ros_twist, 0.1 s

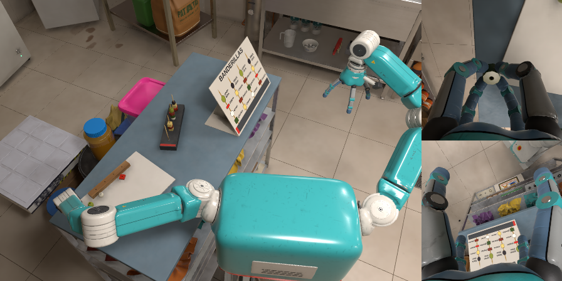R 439 -206 435, 0 0 -100, 0 100 0, 126, tips 0 -73 123, 72 0 123, 0 72 123, -72 0 123. L 12 721 86, 1 0 -100, 89 46 1, 18, tips 0 15 123, 16 0 123, 0 -17 123, -16 0 123. Base. Camera -490 125 1313, 61 11 -78, 11 -99 -5

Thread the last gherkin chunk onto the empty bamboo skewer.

right_twist: {linear: {x: 0.000, y: 0.000, z: 0.000}, angular: {x: 0.00, y: 0.00, z: 0.00}}
right_gripper: {position: 0.126}
right_thumb: {thumb_x: 0.000, thumb_y: 0.000, thumb_z: 0.000}
right_index: {index_x: 0.000, index_y: 0.000, index_z: 0.000}
right_middle: {middle_x: 0.000, middle_y: 0.000, middle_z: 0.000}
right_ring: {ring_x: 0.000, ring_y: 0.000, ring_z: 0.000}
left_twist: {linear: {x: 0.048, y: -0.020, z: 0.012}, angular: {x: 0.00, y: 0.00, z: 0.00}}
left_gripper: {position: 0.004}
left_thumb: {thumb_x: 0.000, thumb_y: 0.000, thumb_z: 0.000}
left_index: {index_x: 0.000, index_y: 0.000, index_z: 0.000}
left_middle: {middle_x: 0.000, middle_y: 0.000, middle_z: 0.000}
left_ring: {ring_x: 0.000, ring_y: 0.000, ring_z: 0.000}
cmd_vel: {linear: {x: 0.000, y: 0.000}, angular: {z: 0.00}}
